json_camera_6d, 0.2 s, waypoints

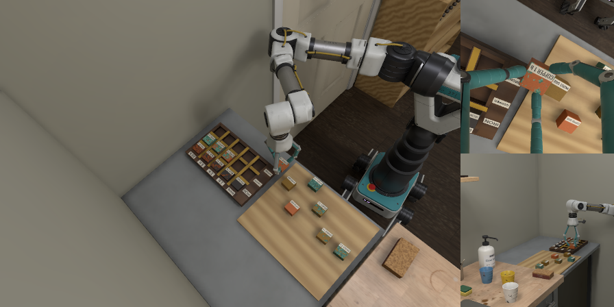R 187 35 1182, 17 48 86, 65 60 -47, 39, tips 0 -24 197, 24 12 199, -24 12 199. Base. Camera 1145, -11 -49 -87
{"arm": {"position": [0.187, 0.035, 1.182], "rotation": [0.741, -0.637, 0.214, 0.650, 0.599, -0.466], "gripper": 0.039, "thumb": [0.000, -0.024, 0.197], "index": [0.024, 0.012, 0.199], "middle": [-0.024, 0.012, 0.199]}, "base": [0.000, 0.000, 0.000]}

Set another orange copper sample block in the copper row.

{"arm": {"position": [0.038, 0.023, 1.215], "rotation": [0.724, -0.660, 0.201, 0.660, 0.577, -0.481], "gripper": 0.024, "thumb": [0.000, -0.019, 0.196], "index": [0.009, 0.008, 0.195], "middle": [-0.009, 0.009, 0.195]}, "base": [0.000, 0.000, 0.000]}
